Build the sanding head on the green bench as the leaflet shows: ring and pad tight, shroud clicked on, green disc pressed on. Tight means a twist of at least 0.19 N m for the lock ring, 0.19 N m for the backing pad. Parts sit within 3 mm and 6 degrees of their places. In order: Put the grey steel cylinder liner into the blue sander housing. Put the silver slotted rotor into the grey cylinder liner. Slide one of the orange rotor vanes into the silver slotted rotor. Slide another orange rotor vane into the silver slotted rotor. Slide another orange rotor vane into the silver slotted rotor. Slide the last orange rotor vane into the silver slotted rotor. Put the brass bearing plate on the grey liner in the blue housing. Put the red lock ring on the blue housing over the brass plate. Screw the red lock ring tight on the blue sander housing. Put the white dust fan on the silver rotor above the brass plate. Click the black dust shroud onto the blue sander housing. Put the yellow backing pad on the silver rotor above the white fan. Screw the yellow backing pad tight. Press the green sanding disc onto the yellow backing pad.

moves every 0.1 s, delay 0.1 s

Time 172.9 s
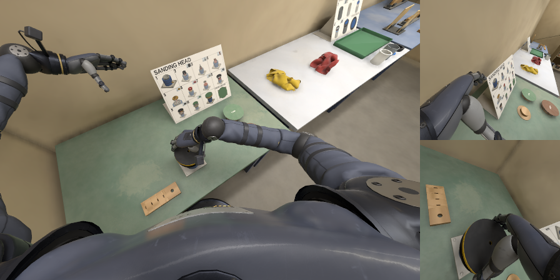C560 R475636310500600500402500518096t514480619i521612620m504609624r488607621l472604602e577601301 L411584366574566490487500401096t515528614i521379615m504378616r488378612l472382592e371564268

R501499501500456500500
R500499500499456501500
R500499499499458501500t498512503r501492502
R500498500499474501500
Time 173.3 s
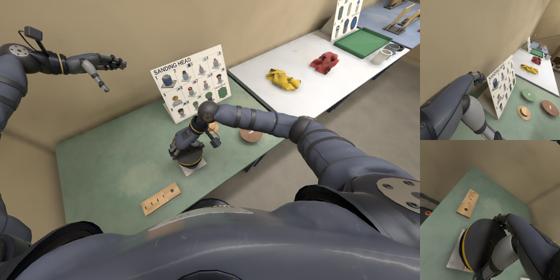C561 R475636310500600500411500455096t514481620i521613620m504610624r488608622l472604602e572592309 L411585366574566490487500401096t515528614i521379615m504378616r488378612l472382592e370564268

R500498500500491500500
hold
hold
R501500500
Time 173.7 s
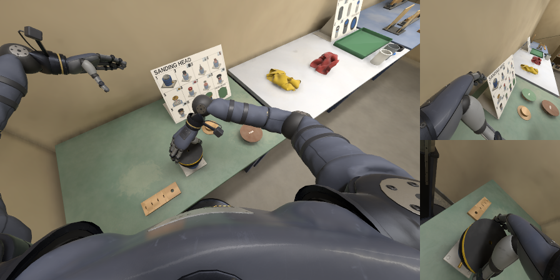C561 R475635310500600500424500435096t515480620i521613620m504610624r488607622l472604602e568591312 L411585366574566490487500401096t515528614i521379615m504378616r488378612l472382592e371564268

hold
hold
R501500500
R501500500
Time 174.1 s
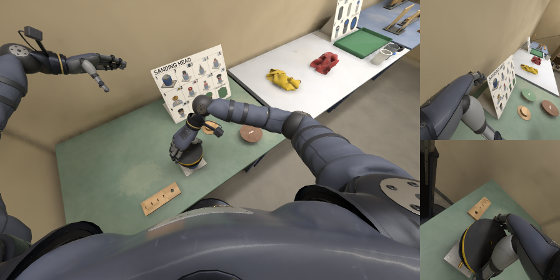C561 R475636310500600500424500435096t515480620i521612620m504610624r488607622l472604602e568591312 L411585366574566490487500401096t515528614i521379615m504378616r488378612l472382592e371564268

hold
hold
R499503498
R499505497
R499506498
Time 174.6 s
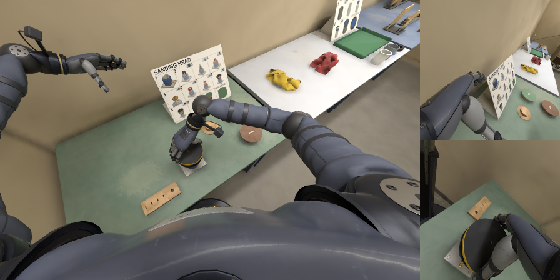C561 R475636310500600500424500435096t515480620i521612620m504610624r488607622l472604602e568591311 L411585366574566490487500401096t515528614i521379615m504378616r488378612l472382592e371564268

R500506499
R501505499
R500505500
hold
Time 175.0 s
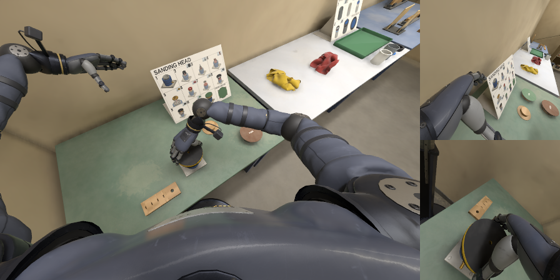C561 R475639310500600500424500435096t515480620i521612620m504610624r488607622l472604602e568592311 L411585366574566490487500401096t515528614i521379615m504378616r488378612l472382592e371564268

R499502499
hold
hold
R500502499499521500500
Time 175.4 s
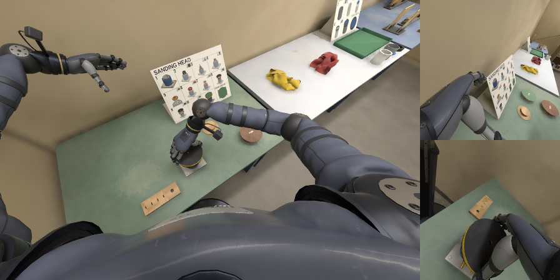C560 R475639310501600501424501435096t516480620i521612620m504609624r488607622l472604602e568592311 L411585366574566490487500401096t515528614i521379615m504378616r488378612l472382592e370564268

R499503500500542500500
R500502500500549501500
R500502500500550501500e518523475
R499503500500551501500
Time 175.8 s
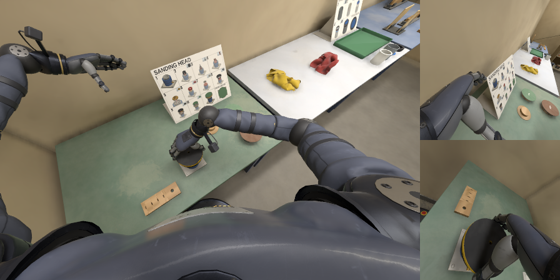C560 R475639310501600501402502479096t516480620i521612620m504609624r488607622l472604602e575595306 L411584366574566490487500401096t515528614i521379615m504378616r488378612l472382592e370564268

R499502501500551501500
R499502501500550501500
R499502501501550501500
R500502501501551500500
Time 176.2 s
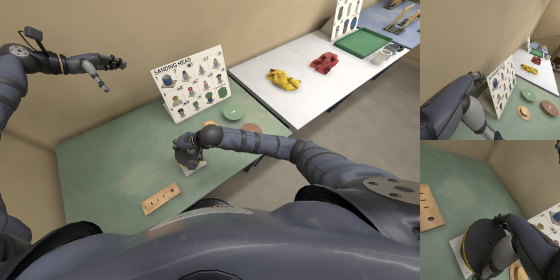C560 R475639310501600499414501551096t515480620i521612620m504609624r488607622l472604602e574608294 L411585366574566490487500401096t515528614i521379615m504378616r488378612l472382592e370564268

R500502502501551500500t498510503i498491503m501493502r500494501
R500502502501551500500t499503501i499497501m500498501r500498501
R500502501501547500500t500499499i500501499m500501499r500501500l500501499e456514478
R500501501501530499500t500498499i500502499m500502498r500502499l500502498
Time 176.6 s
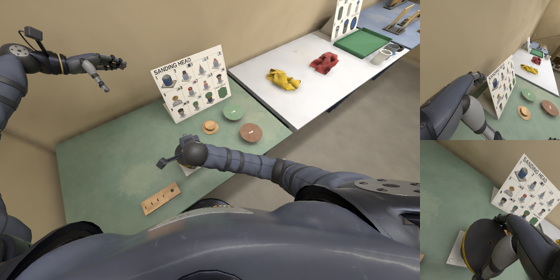C560 R475639311500600499473501596096t515479619i521613620m504610624r488607622l472604602e557620282 L411584366574566490487500401096t515528614i521379615m504378616r488378612l472382592e371564268

Rt501497498i500503498m500503497r500503498l500504497
R501501501501502500500t500497497i500504497m500504497r500504497l499507495
Rt502493494i500508494m500510493r501508494l500512491
Rt498494495i500505497r500508494
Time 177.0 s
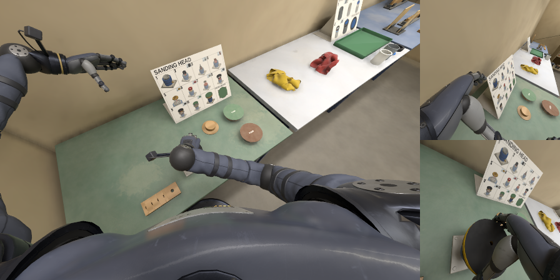C561 R475639311500600499499501600096t516476617i521616618m504613621r488610620l472605602e550621279 L411584366574566490487500401096t515528614i521379615m504378616r488378612l472382592e371564268

Rt499498497m500506496r500509494
R499500499500496500500t499502500l499504496
R499500500500477500500t500502501l499504496
R500500500500457500500
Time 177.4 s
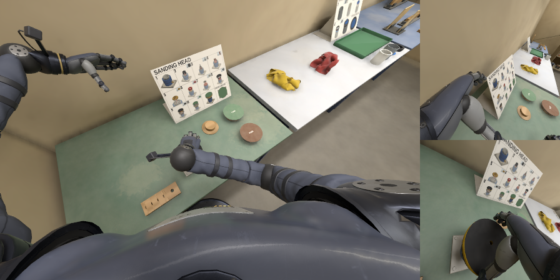C560 R475639311500600500497500600096t515471612i521621615m504621616r488621613l473614595e551621279 L411584366574566490487500401096t515528614i521379615m504378616r488378612l472382592e371564268

R501500500500448500500t500501501e548480528
R501499499499446501500
R501499499499446501500
R500499499499447501500
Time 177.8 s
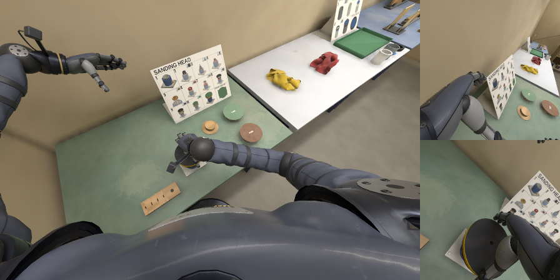C561 R474640310501600500432501573096t515473614i521621615m504622615r488621612l472615594e568613289 L411584366574566490487500401096t515528614i521379615m504378616r488378612l472382592e370564268

R500499499499448501500l499503497
R500499500499448501500
R501499501499449501500
R501498501499449501500
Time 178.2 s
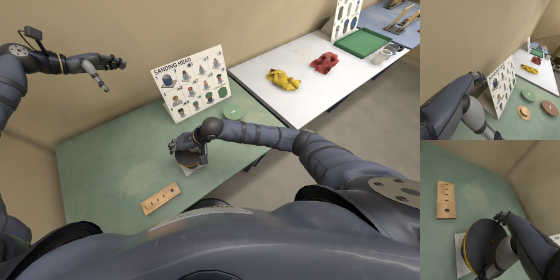C560 R475640310502600501400502502096t515473614i521621615m504622615r488621612l472615594e577599303 L411584366574566490487500401096t515528614i521379615m504378616r488378612l472382592e371564268

R500498500499448501500
R500499499499447501500
R500499499499446500500
R500499500499446500500
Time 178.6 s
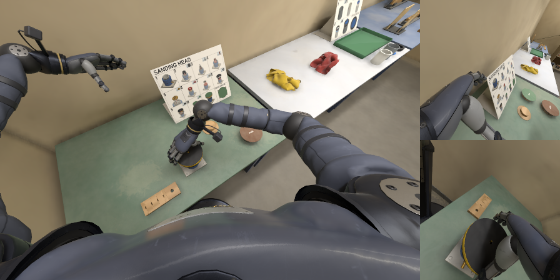C561 R475640310500600501428501431096t515473614i521621615m504622615r488621612l472615594e567590312 L411584366574566490487500401096t515528614i521379615m504378616r488378612l472382592e370564268

R501499500499446500500
R501499500499446500500
R500499500500446499500e452482504
R500499501500445499500e456473505
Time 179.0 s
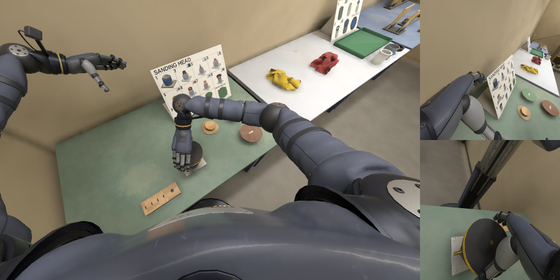C561 R476640310499600500501500400096t515473614i521621615m504622615r488621612l472615594e547585316 L411584366574566490487500401096t515528614i521379615m504378616r488378612l472382592e371564268

R501499501500445499500
R501499501500446499500t500499500i500496503m500498502r500498502l500498502e467481499
R500499501500447500500t500501501i500494504m500495503r500495504l500495504
R500499501501448500500t500496498i500493504m500495504
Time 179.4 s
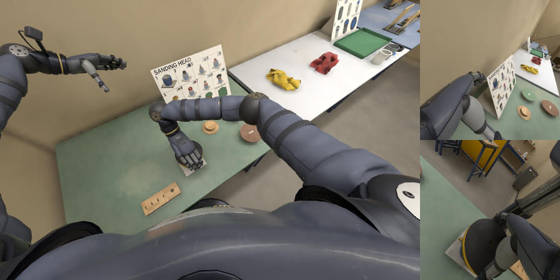C561 R476640310500600500574500433096t515472614i521620615m504621616r488621613l472615594e531576318 L411585366574566490487500401096t515528614i521379615m504378616r488378612l472382592e371564268

R500499500501465499500i500493504m500495504r500494504l500495504
R500499500500486499500i500495503m500496503r500494503l500495504
Ri500496503m500494503r500494503
R500500500500502500500i500499501m500494503r500495503l500493504
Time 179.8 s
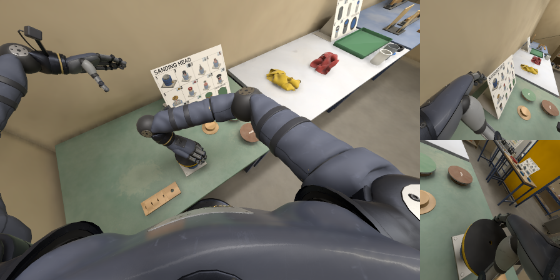C560 R476639311500600500598500479096t515469612i521612620m504615621r488614618l472609599e525572317 L411584366574566490487500401096t515528614i521379615m504378616r488378612l472382592e371564268

R500500500500518500500i500500499m500495503r500496503l500495503
R500501499500537500500t500502501i500496502m500500499r500495502l500499501
R500501498500547500500t500506504i500493503m500499500
R500501499500549500500t500512506i499489504m500497499
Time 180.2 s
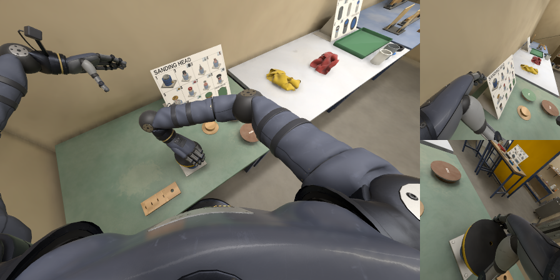C560 R476639311500600500588500453096t515469612i522612621m504610623r488608621l472603603e527575317 L411584366574566490487500401096t515528614i521379615m504378616r488378612l472382592e371564268

R500501500501550501500t500517508i499485505m500495501e529510504
R499501500501550501500
R499501499500550501500t500515505i499482506m500493503r500496500l500498501e539511502
R499501499500550500500i498480506m500491502r500495501
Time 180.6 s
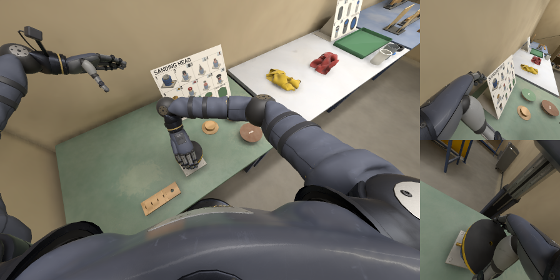C560 R476639310500600501532501405096t516479618i522611622m504610623r488606621l472603603e539580318 L411584366574566490487500401096t515528614i521379615m504378616r488378612l472382592e370564268

R500502499500549500500t497512503m500491502
R499502500500549501500t495511502i498480506r500495501
R499502501500550501500e546509492
R499503501500550501500t494511503m501492502r501495501
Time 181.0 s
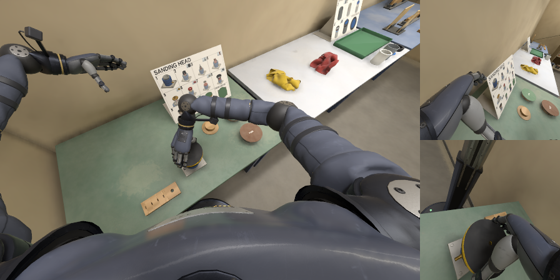C560 R475639310501600500459501409096t518479619i522612622m503609624r487605621l473599605e557586316 L411585366574566490487500401096t515528614i521379615m504378616r488378612l472382592e370564268

R500503501501549501500
R500502501501548500500i498480506
R500503501500547500500e525518481
R500503501501547500500e517529474
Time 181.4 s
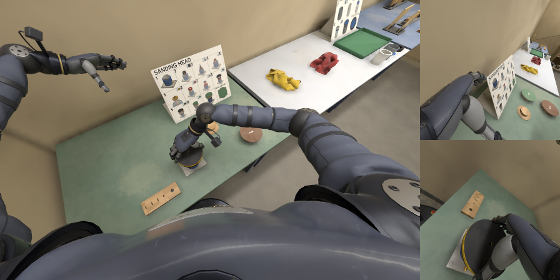C560 R475639310501600500408501461096t515478619i523611622m504609624r488605621l473599605e574588312 L411585366574566490487500401096t515528614i521379615m504378616r488378612l472382592e370564268

R500503502501548500500
R501503502501549500500
R501503502501550499500
R501504502501550499500t497511503i498481506m501493501
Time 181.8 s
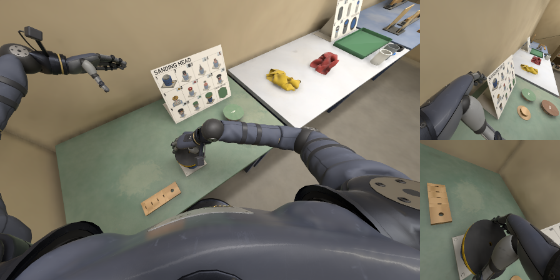C560 R474639310500600499405500532096t515478619i523611622m504608624r488605621l473599605e577601301 L411585366574566490487500401096t515528614i521379615m504378616r488378612l472382592e371564268

R501504501501550499500t500505502i499491503m501497500r500498501l500501500
R502503501501550499500t500500499i499500500m500501500r500501500
R502503500501537498500t500499499i500501499m500502499r500502500l500501499
R501503499501517498500t499498498i500502498m500503498r500503499l500502499
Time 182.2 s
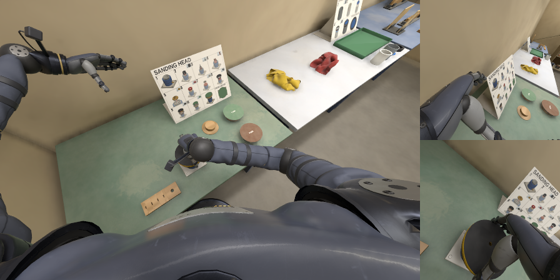C560 R474639311498600499454500589096t516477618i523612621m504609624r488605621l473600605e564615289 L411585366574566490487500401096t515528614i521379615m504378616r488378612l472382592e371564268

Rt497497498i500503498m500504497r500504499l500503499
Rt500494496i499510493m500510494r500512493l500509494
Rt501493494i498507493m500510494r500510494l500513490
Rt501497497i498510489m500507495r500508494
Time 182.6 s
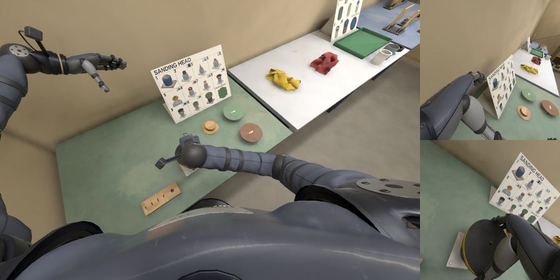C560 R474639311499600500468500595096t514473615i523616620m504615621r488611619l473603603e560617286 L411585366574566490487500401096t515528614i521379615m504378616r488378612l472382592e371564268

Rt500502500i499506493r500506496
R500500500500486500500t500503502i500501499
R500500499500466500500i500497503l499504497
R501499499499454500500t500501501e537474526
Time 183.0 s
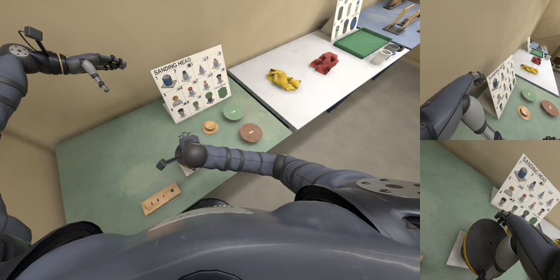C560 R475640311500600500460500592096t515471613i521625611m504622616r488621613l473612596e563616287 L411585366574566490487500401096t515528614i521379615m504378616r488378612l472382592e371564268

R501499499499450500500l499504496
R501499500500450501500l499503497
R500499499499450501500
R501499499499450501500l499503497
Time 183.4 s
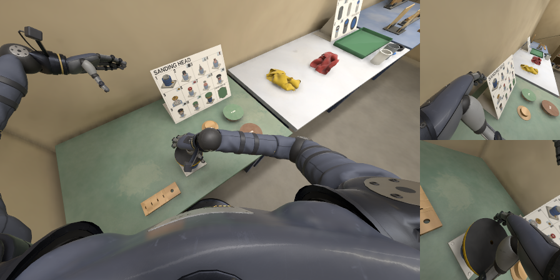C561 R474640310501600500409501542096t515472614i521621614m504622616r488622612l472615594e575604298 L411585366574566490487500401096t515528614i521379615m504378616r488378612l472382592e370564268

R501499500499450501500
R501499501499450501500
R500498500499450501500
R500498500499450501500
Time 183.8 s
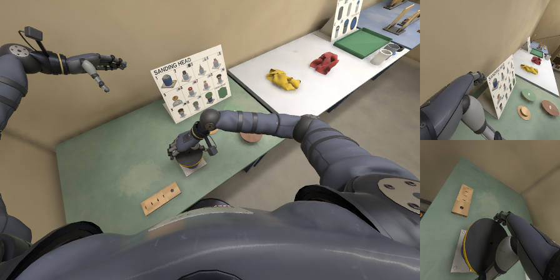C561 R475640310501600500405501469096t515472614i521621614m504622616r488622612l472615594e575590310 L411585366574566490487500401096t515528614i521379615m504378616r488378612l472382592e370564268

R500499499499450501500
R501499499499449500500
R501499500500449500500
R501499501500450500500
